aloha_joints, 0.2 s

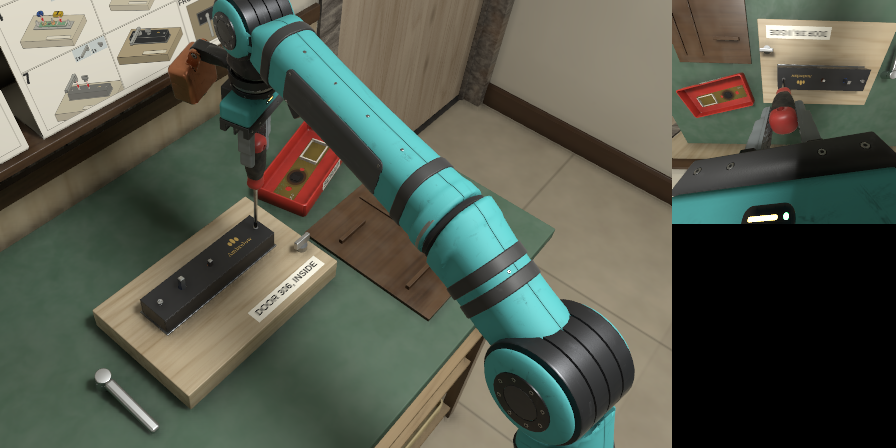R joints 7 19 63 0 98 -25, 830 -90 263, 0 0 -100, -32 95 0, 31. Base. Camera 250 427 992, 41 -52 -75, -72 -69 8
[0.117, 0.327, 1.101, 0.003, 1.708, -0.437, 0.28, 0.000, 0.000, 0.000]

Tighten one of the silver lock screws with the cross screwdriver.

[0.118, 0.328, 1.106, 0.002, 1.702, 0.177, 0.20, 0.000, 0.000, 0.000]
